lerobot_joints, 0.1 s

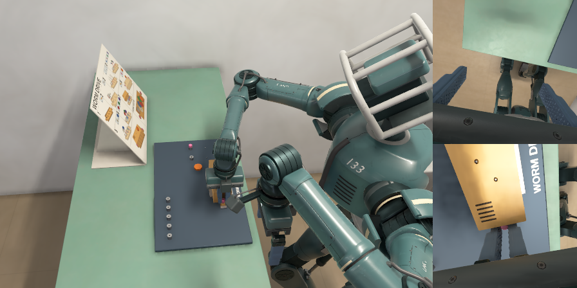R joints 82 42 -93 114 -99 85 -18, 399 -145 45, 0 0 -100, -100 0 0, 11. L joints 131 51 -97 111 -57 103 -117, 359 208 327, 0 0 -100, 0 -100 0, 110. Torso joints 344. Base. Camera 544 720 1047, -10 -74 -66, -99 11 2
{"right_j1.pos": 82.1, "right_j2.pos": 42.3, "right_j3.pos": -93.2, "right_j4.pos": 114.1, "right_j5.pos": -98.8, "right_j6.pos": 84.7, "right_j7.pos": -17.8, "right_grip.pos": 10, "left_j1.pos": 130.9, "left_j2.pos": 50.9, "left_j3.pos": -97.4, "left_j4.pos": 111.3, "left_j5.pos": -56.8, "left_j6.pos": 103.3, "left_j7.pos": -117.4, "left_grip.pos": 100, "t1.pos": 344.0, "forward.pos": 0.0, "left.pos": 0.0, "turn_left.pos": 0.0}

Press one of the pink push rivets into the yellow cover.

{"right_j1.pos": 81.4, "right_j2.pos": 42.3, "right_j3.pos": -93.6, "right_j4.pos": 113.9, "right_j5.pos": -99.6, "right_j6.pos": 84.1, "right_j7.pos": -17.8, "right_grip.pos": 0, "left_j1.pos": 130.9, "left_j2.pos": 50.9, "left_j3.pos": -97.4, "left_j4.pos": 111.3, "left_j5.pos": -56.8, "left_j6.pos": 103.2, "left_j7.pos": -117.4, "left_grip.pos": 100, "t1.pos": 344.0, "forward.pos": -0.1, "left.pos": -0.1, "turn_left.pos": 0.0}
